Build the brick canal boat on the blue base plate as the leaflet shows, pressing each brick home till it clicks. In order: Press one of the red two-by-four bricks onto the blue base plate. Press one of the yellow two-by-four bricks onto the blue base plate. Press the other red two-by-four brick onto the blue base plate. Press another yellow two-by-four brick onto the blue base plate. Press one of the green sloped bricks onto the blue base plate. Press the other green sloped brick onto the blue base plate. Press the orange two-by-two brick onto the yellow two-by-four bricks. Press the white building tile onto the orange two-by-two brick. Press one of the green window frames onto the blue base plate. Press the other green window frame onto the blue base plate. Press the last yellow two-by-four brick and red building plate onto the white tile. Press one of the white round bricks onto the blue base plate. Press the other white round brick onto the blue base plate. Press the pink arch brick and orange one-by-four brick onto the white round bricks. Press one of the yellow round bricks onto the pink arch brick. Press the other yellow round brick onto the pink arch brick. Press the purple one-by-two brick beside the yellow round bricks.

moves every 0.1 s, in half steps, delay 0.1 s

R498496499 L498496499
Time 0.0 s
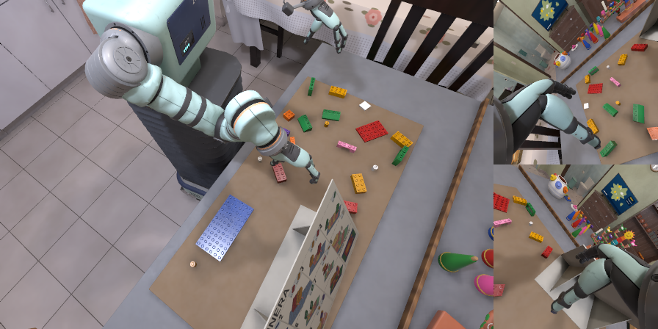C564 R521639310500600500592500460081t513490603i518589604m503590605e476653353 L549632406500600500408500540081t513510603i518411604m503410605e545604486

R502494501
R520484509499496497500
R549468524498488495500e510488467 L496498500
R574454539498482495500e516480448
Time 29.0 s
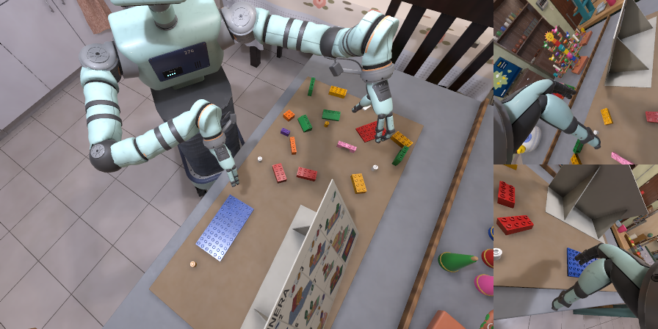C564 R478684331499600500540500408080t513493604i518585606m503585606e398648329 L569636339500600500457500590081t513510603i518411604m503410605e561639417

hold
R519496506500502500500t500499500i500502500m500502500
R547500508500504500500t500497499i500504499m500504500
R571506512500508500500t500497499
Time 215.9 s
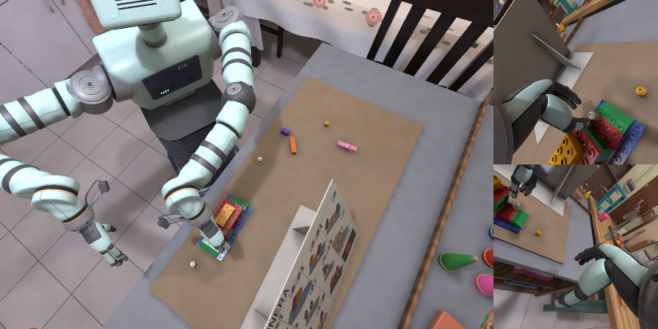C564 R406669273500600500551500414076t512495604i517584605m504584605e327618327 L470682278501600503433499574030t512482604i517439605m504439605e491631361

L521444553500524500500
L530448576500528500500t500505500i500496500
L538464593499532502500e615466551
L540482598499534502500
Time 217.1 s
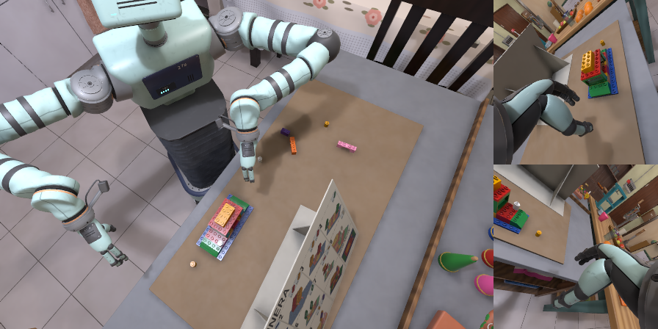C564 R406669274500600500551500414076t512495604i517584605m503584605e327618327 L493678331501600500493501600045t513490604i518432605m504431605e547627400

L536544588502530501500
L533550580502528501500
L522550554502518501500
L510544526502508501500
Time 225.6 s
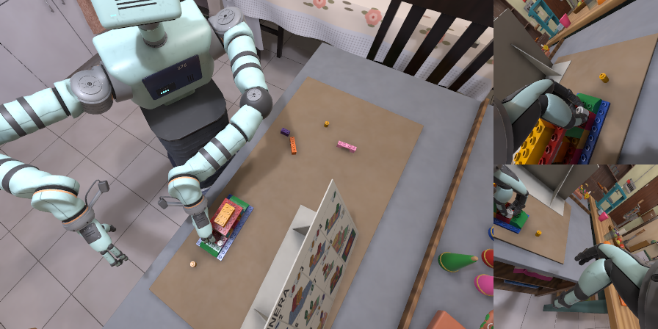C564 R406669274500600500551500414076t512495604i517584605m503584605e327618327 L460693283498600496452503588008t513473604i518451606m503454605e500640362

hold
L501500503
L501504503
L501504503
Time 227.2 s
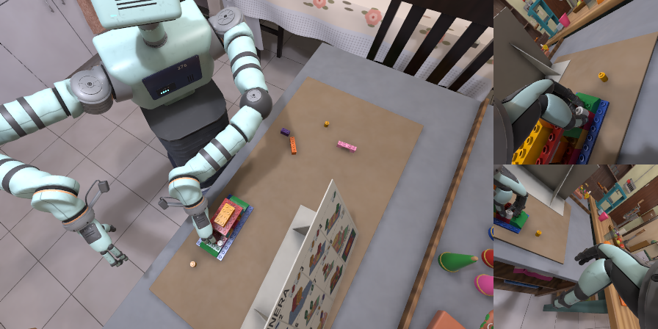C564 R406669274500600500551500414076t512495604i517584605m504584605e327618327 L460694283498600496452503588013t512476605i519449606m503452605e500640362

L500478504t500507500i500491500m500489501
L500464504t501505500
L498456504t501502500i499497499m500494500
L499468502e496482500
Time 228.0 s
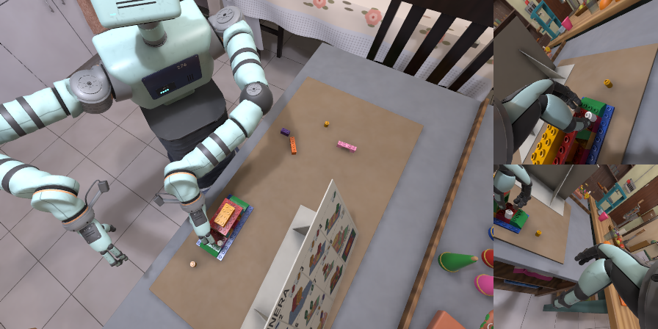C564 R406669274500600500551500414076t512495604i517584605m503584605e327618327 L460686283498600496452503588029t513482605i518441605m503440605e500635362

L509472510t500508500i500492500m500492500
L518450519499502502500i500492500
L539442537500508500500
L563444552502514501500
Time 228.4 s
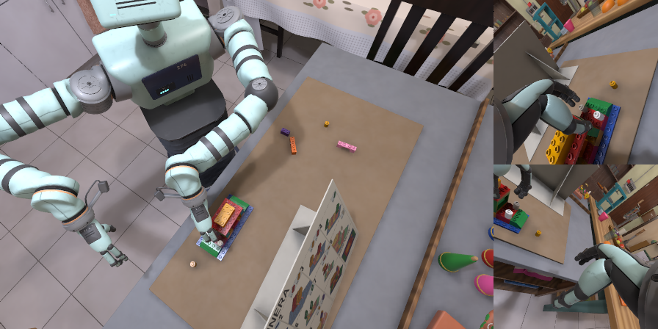C564 R406669273500600500551500414076t512495604i517584605m503584605e327618327 L465678287498600495454503589043t513489605i518433605m503433605e508631365

L576458560502518501500
L583472565503520499500
L586484564503520499500
L586492564503520499500
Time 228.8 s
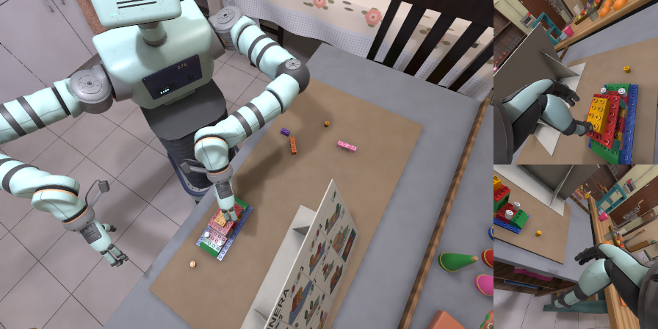C564 R406669274500600500551500414076t512495604i517584605m503584605e327618327 L482672300497600496467503594045t513489605i518432605m503432605e529628378

L588498563503520499500
L588502563503520499500e572508584
L588506563503520499500
L589508561503520499500
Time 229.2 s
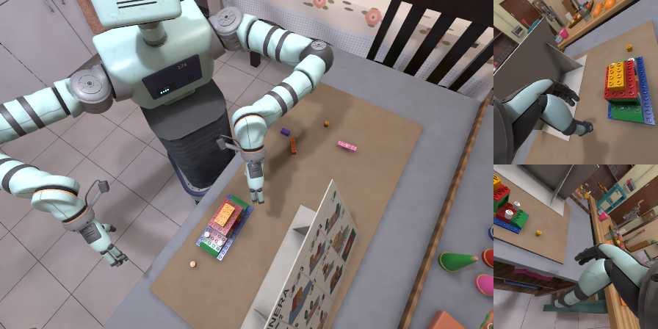C564 R406669274500600500551500414076t512495604i517584605m503584605e327618327 L501672313498600498482502598045t513490605i518432605m503432605e546630396

L590510559501520498500
L588512558500522500500
L587514560502522501500
L588514558503520499500
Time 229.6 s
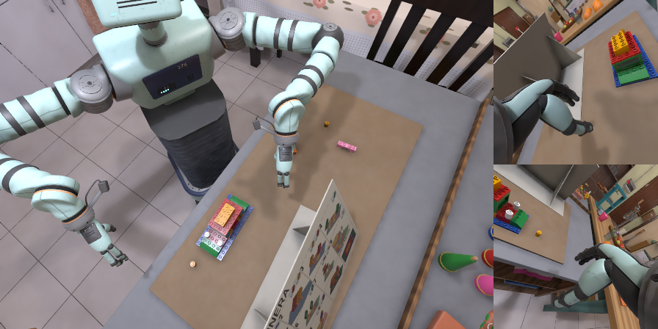C564 R406669274500600500551500414076t512495604i517584605m503584605e327618327 L521676326497600498499502600045t513490605i518432605m503432605e555632417

L588516558501520498500
L586516557501520498500
L587516556501522498500
L587516556501522498500
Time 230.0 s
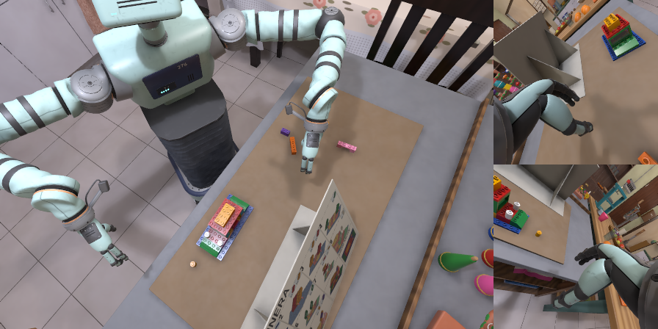C564 R406669274500600500551500414076t512495604i517584605m504584605e327618327 L540680338498600499514501599045t513490605i518432605m503432605e557632434

L589518556501520498500
L589518556501520498500
L587518556502520496500
L587518556502520496500
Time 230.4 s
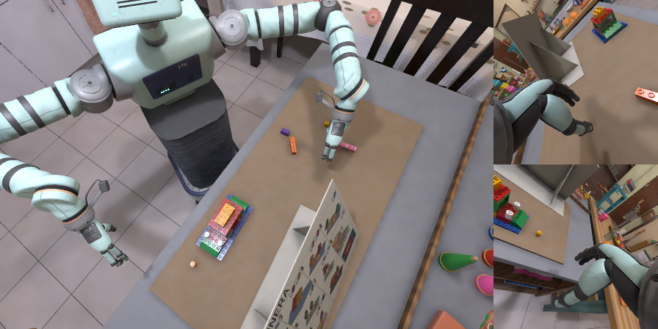C564 R406669274500600500551500414076t512495604i517584605m504584605e327618327 L560684350499600500529501596045t513490605i518432605m503432605e557633444

L585520555501522498500
L579524550501520498500e502516496
L555530535501516498500
L529532519501512498500
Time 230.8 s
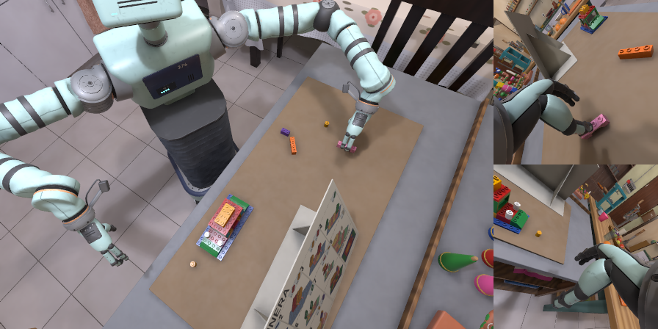C564 R406669274500600500551500414076t512495604i517584605m503584605e327618327 L577690360499600500542501591045t513490605i518432605m503432605e557637445

L511522509
hold
hold
hold
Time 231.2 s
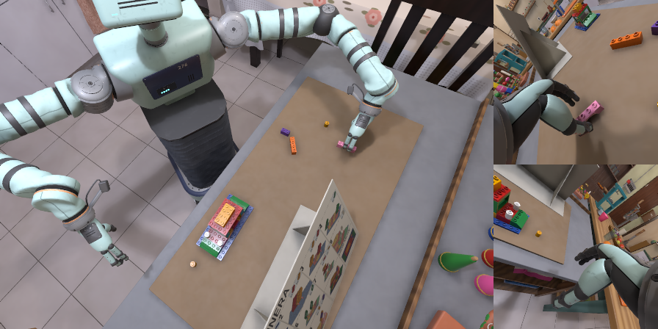C564 R406669274500600500551500414076t512495604i517584605m503584605e327618327 L578693361500600500545500589045t513490605i518432605m503432605e557638444

hold
hold
L496496498
hold
L496496500
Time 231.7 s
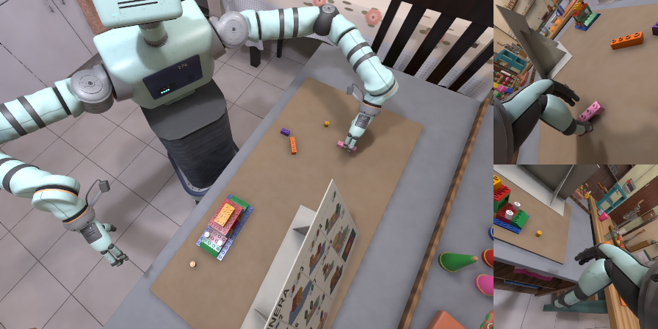C564 R406669274500600500551500414076t512495604i517584605m504584605e327618327 L578693361500600500545500589045t513490605i518432605m503432605e557638444

hold
hold
hold
L500508500t500493500i500505500m501505500
L500520500498500499500
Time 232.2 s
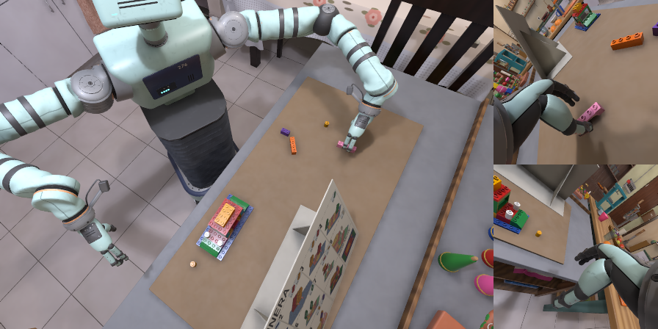C564 R406669274500600500551500414076t512495604i517584605m504584605e327618327 L578693361500600500545500589044t513489605i518432605m503432605e557639444

L499526502m500505500
L499524502t500495500i500504500m500505500
L499514502t500496500i500504500m500504500
Lt500496500i500504500m500505500
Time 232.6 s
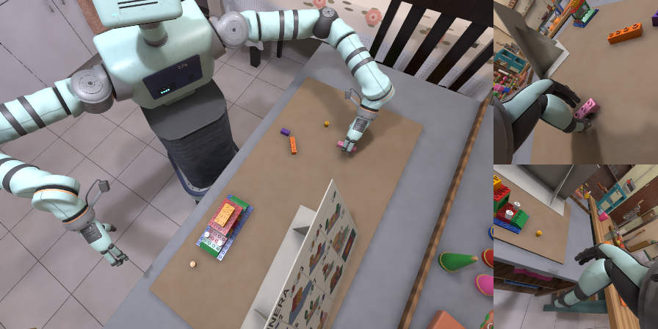C564 R406669274500600500551500414076t512495604i517584605m504584605e327618327 L578699361500600500545500589031t513482605i518438605m504439605e557641444

Lt500495500i500504500m500504500
Lt500495499i500504500m500504500
Lt500495499i500504500m500505500
Lt500496500i500504500
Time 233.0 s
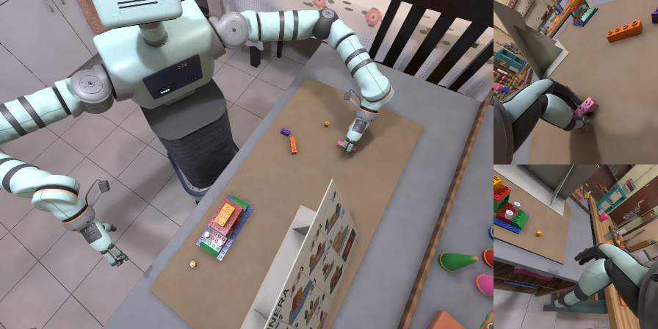C564 R406669274500600500551500414076t512495604i517584605m503584605e327618327 L578700361500600500545500589020t513476604i517443605m504444605e557641444

Li500504500m500505500
Lt500497500i500504500m500505500
L497494501i500504500m500499500
L497488501t500501500i500504500m500499500
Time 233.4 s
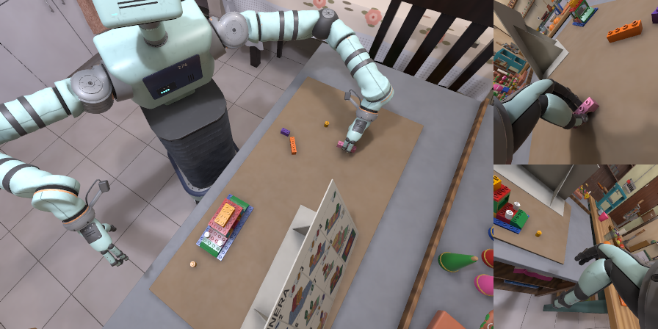C564 R406669274500600500551500414076t512495604i517584605m503584605e327618327 L578699361500600500545500589013t513474605i517448605m504449606e557641444

L499480502t500496499i500501499m500502499
L499472502t501488497i500506498m500506499
L497464501t502480493i500510496m500508497
L497460501t502480492i499512496
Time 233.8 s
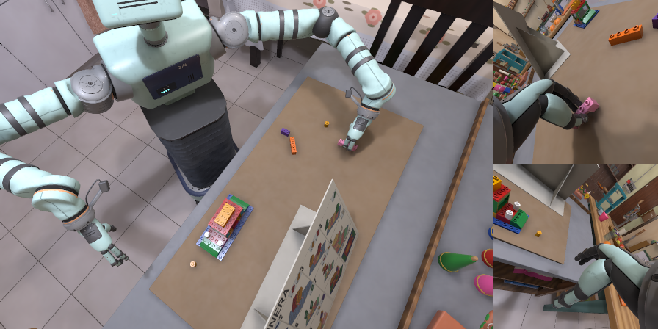C564 R406669274500600500551500414076t512495604i517584605m504584605e327618327 L578695361500600500545500589011t513473604i518449605m503449606e557639444

L499474502m500508496
L499490502
Lt501482493i500513495m501508497
hold
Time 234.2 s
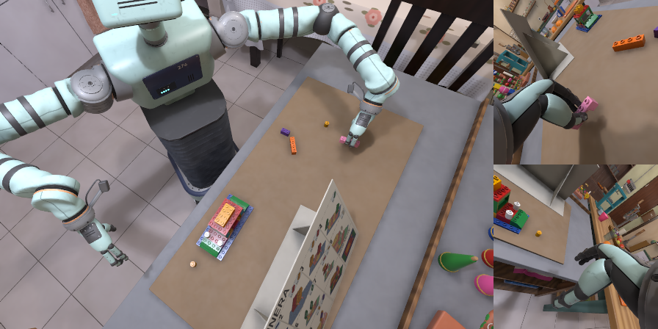C564 R406669274500600500551500414076t512495604i517584605m504584605e327618327 L578691361500600500545500589010t514472604i517448605m503450605e557638445

L497496501t502482493
hold
Li499511496
Lt501481493
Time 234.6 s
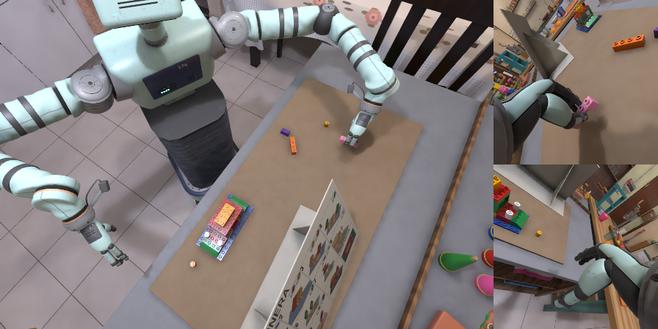C564 R406669274500600500551500414076t512495604i517584605m503584605e327618327 L578691361500600500545500589010t514472604i518449605m504450605e557638445

Lt500481493
Lt499481493
hold
hold
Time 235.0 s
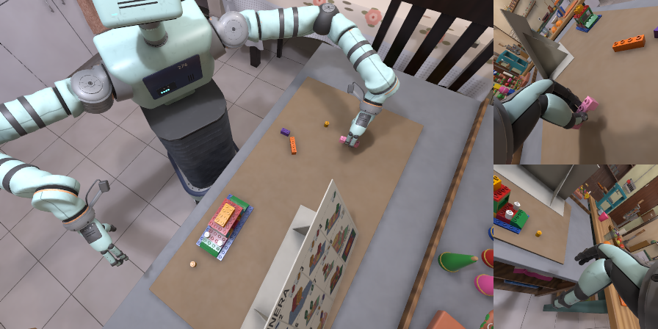C564 R406669274500600500551500414076t512495604i517584605m503584605e327618327 L578691361500600500545500589010t513472604i517449605m504449606e557638444

hold
hold
L488488503500510500500
L476478505498520499500
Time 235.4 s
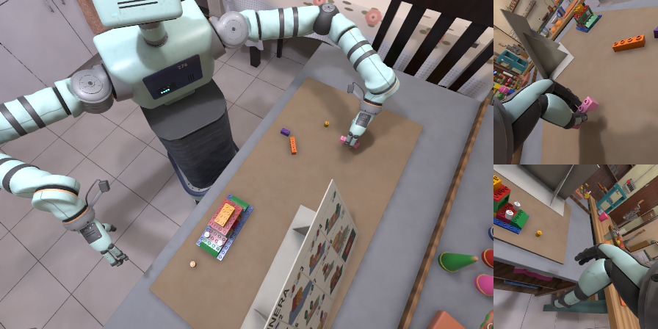C564 R406669274500600500551500414076t512495604i517584605m503584605e327618327 L578691361500600500546500589010t513472604i517449605m504449606e557638444

L461474505497528497500
L446474505499534497500
L440478507498538499500
L440482507498538499500
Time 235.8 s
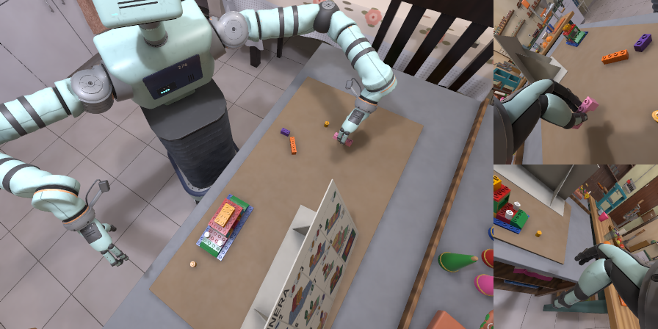C564 R406669274500600500551500414076t512495604i517584605m503584605e327618327 L568686361502600498565500576010t513472604i517449605m504449606e557636445

L440484507498536499500e501494494
L440486507496536500500
L440488507496538500500
L440490507497538501500
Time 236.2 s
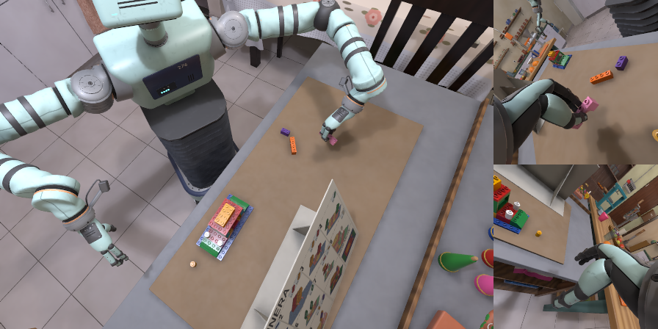C564 R406669274500600500551500414076t512495604i517584605m503584605e327618327 L555683362502600495583501555010t513472604i517449605m504449606e557635445

L441490505497536501500
L441494505497536501500
L440498507497536501500
L440502507497538501500
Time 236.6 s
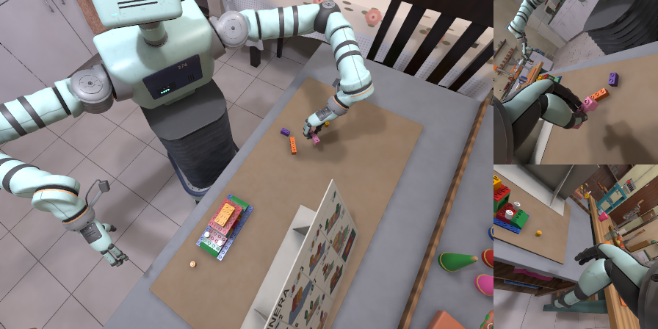C564 R406669274500600500551500414076t512495604i517584605m503584605e327618327 L542682363500600493595502530010t513472604i517449605m504449606e557636442

L445512506497536501500
L454524506497534501500
L472534503497524501500
L488536501499514502500
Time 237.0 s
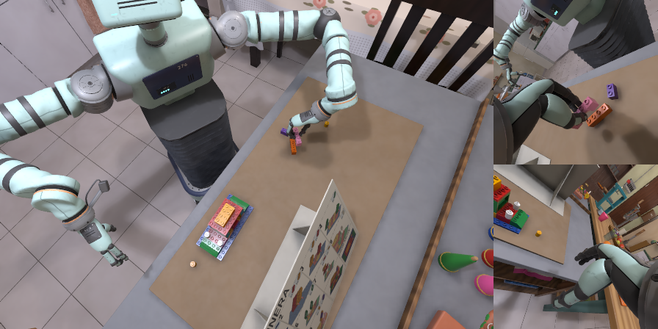C564 R406669274500600500551500414076t512495604i517584605m503584605e327618327 L532687364497600491600503504010t513472604i517449605m504449606e557641438

L497522503500506500500
hold
L499498502
hold
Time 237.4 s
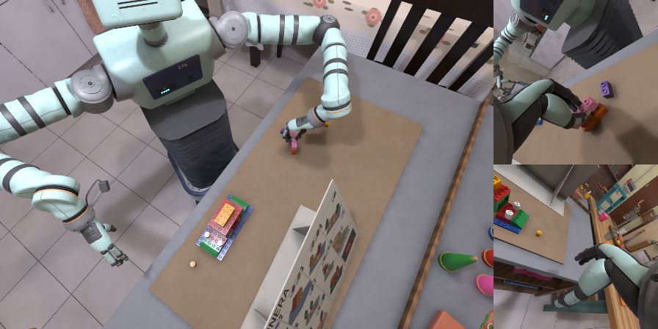C564 R406669274500600500551500414076t512495604i517584605m503584605e327618327 L531691364497600491600503499010t513472604i517449605m504449606e557643438

L499498502
L502504501499500502500
L504512500
L502512501499500502500
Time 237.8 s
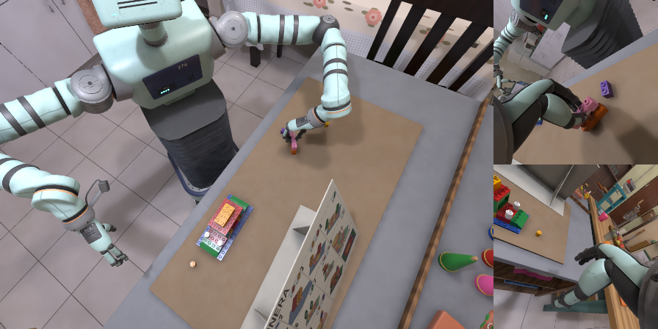C564 R406669274500600500551500414076t512495604i517584605m503584605e327618327 L531692364496599491600504499010t513472604i517449605m504449606e557644437

L499508502
L499504502
hold
hold
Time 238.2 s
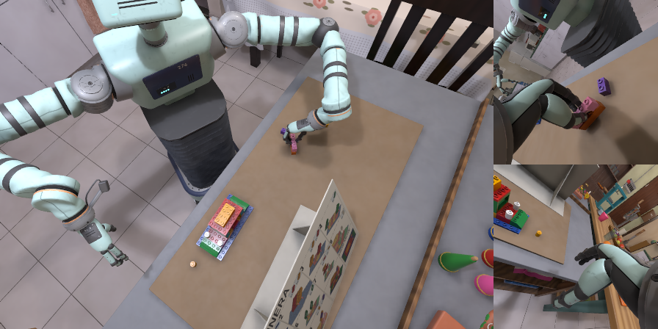C564 R406669274500600500551500414076t512495604i517584605m503584605e327618327 L531694364495599490600505499010t513472604i517449605m504449606e557645437

hold
L499502502
L499506502
L499508502
L499508502
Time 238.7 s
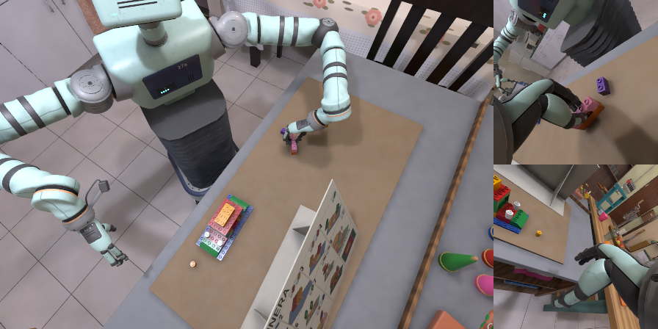C564 R406669274500600500551500414076t512495604i517584605m503584605e327618327 L531695364495599490600505499010t513472604i517449605m504449606e557645437

hold
hold
L499502502
L499496502
L499486502
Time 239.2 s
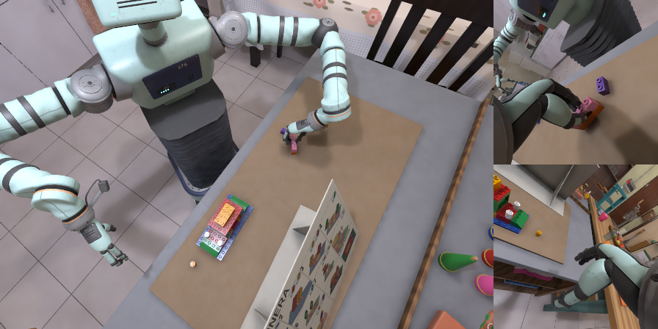C564 R406669274500600500551500414076t512495604i517584605m504584605e327618326 L531695364495599490600505499010t513472604i517449605m504450605e557645437

L499476502e501484498
L498460504
L498454504
L499470502
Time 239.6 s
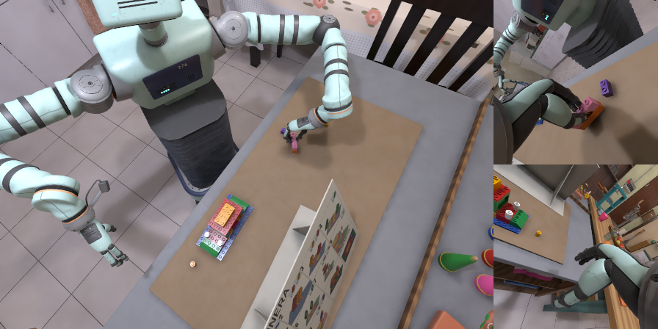C564 R406669274500600500551500414076t512495604i517584605m504584605e327618327 L531689364496599490600504499010t513472604i517449605m504449606e557641438

L499488502
hold
hold
hold
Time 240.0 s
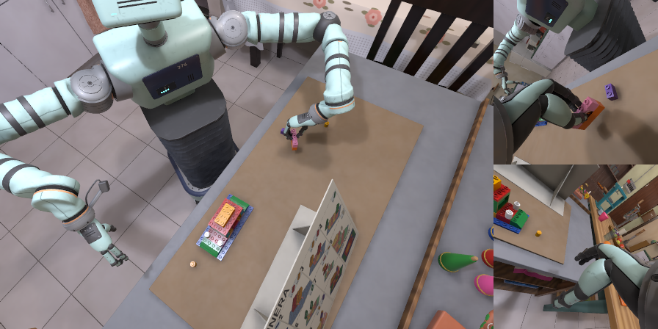C564 R406669274500600500551500414076t512495604i517584605m503584605e327618327 L531686364495599490600504499010t513472604i517449605m504449606e557640438

hold
L499498502
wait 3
L483488484500496500500
L467478461500492500500
L451472442500486500500
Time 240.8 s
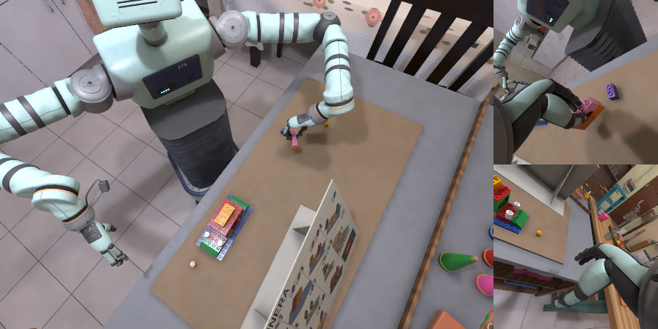C564 R406669274500600500551500414076t512495604i517584605m503584605e327618327 L529685361496599491600505501010t513472604i517449605m504449606e557641434

L442470429498478499500
L436470422498474499500
L434470421497474501500
L435470424497474501500
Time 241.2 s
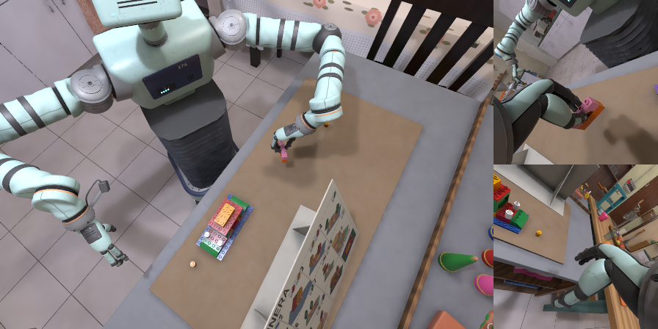C564 R406669274500600500551500414076t512495604i517584605m504584605e327618327 L516679345498599490598504517010t513472604i517449605m504449606e555642420

L435470424497472501500e480490426
L434472421500472500500
L434474421498472499500
L434474421497472501500
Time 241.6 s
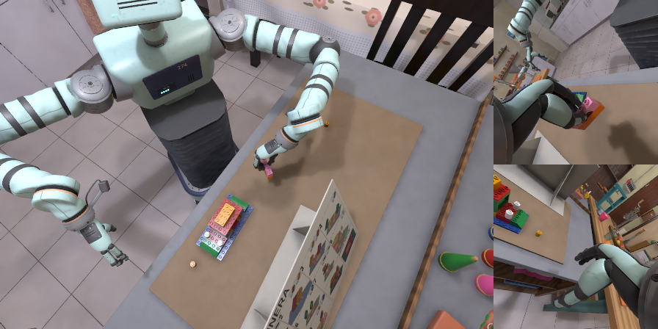C564 R406669274500600500551500414076t512495604i517584605m504584605e327618327 L502674328500600490593503537010t513472604i517449605m504449606e550639403

L436476422497472501500
L436478422498470499500
L434480421498470499500
L434482421498472499500
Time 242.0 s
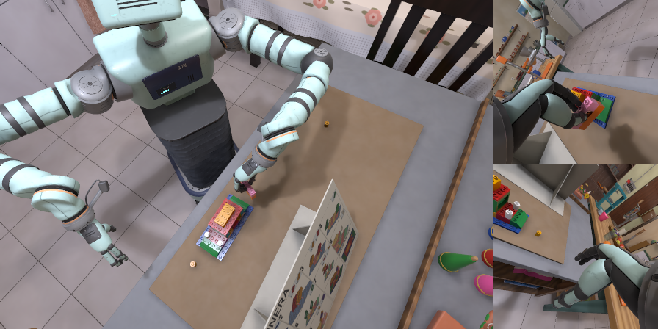C564 R406669274500600500551500414076t512495604i517584605m504584605e327618327 L488670310502600491583503556010t513472604i517449605m504449606e539635387

L434486421498472499500
L434494421496472500500
L436502422496472500500
L440522428498472499500
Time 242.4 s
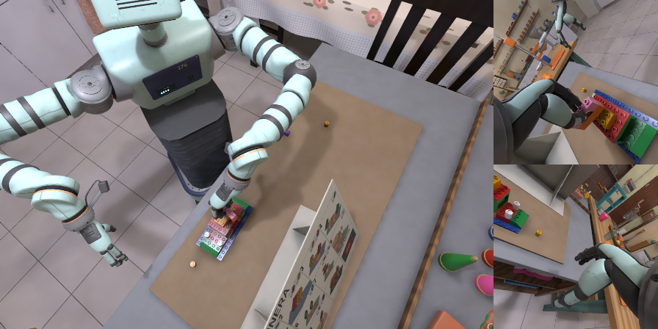C564 R406669274500600500551500414076t512495604i517584605m504584605e327618327 L473668292505600491570503572010t513472604i517449605m504449606e523632372

L449542438498472499500e419508456
L470550465498480499500
L490546489496490500500
L500530500497496501500
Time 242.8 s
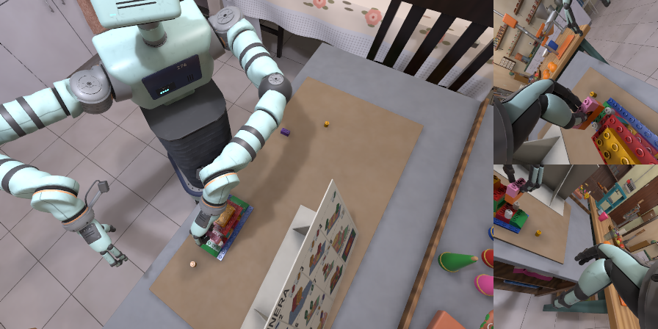C564 R406669273500600500551500414076t512495604i517584605m504584605e327618327 L464678281507600493557502582010t513472604i517449605m504449606e512635367

L503508503
hold
hold
hold
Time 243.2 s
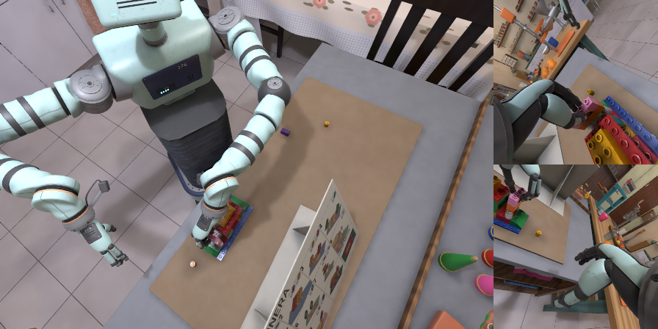C564 R406669274500600500551500414076t512495604i517584605m504584605e327618327 L464680280506599492556503583010t513472604i517449605m504449606e512636366

hold
L503496503
L505496504
hold
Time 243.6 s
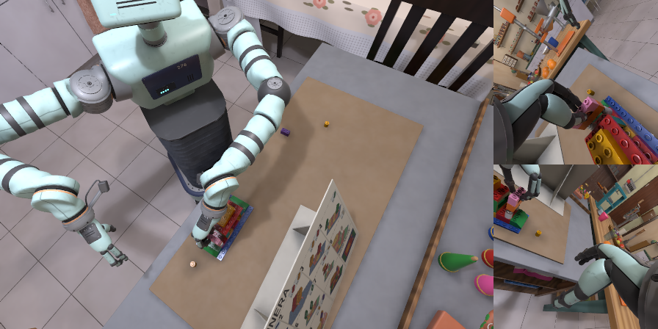C564 R406669274500600500551500414076t512495604i517584605m503584605e327618327 L464680280506599492556503583010t513472604i517449605m504449606e512636367

hold
hold
L500502504
L499506506498498499500
L499508506
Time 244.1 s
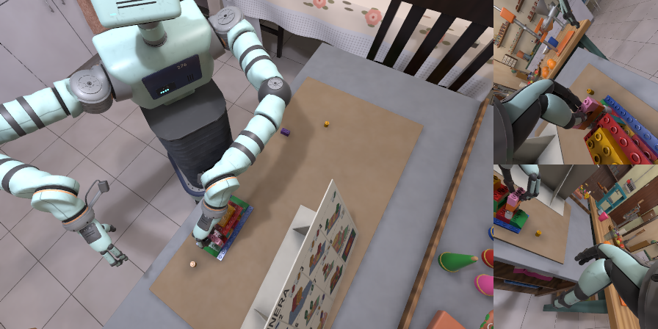C564 R406669274500600500551500414076t512495604i517584605m503584605e327618327 L464681281506599491555504583010t513472604i517449605m504449606e513636367

L500508504
hold
hold
L501498503
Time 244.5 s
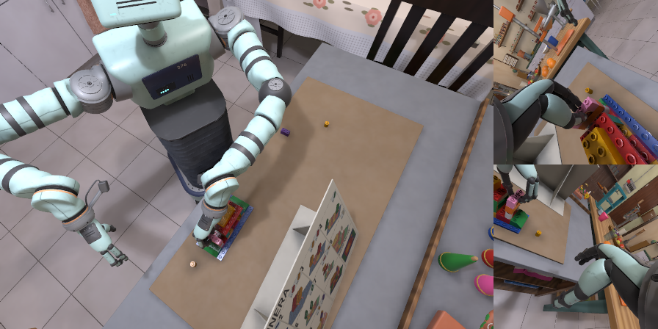C564 R406669274500600500551500414076t512495604i517584605m504584605e327618327 L464683281507599491555504583010t512472604i517449605m504449606e513637367

hold
hold
L500502504
L500504504
L501506503
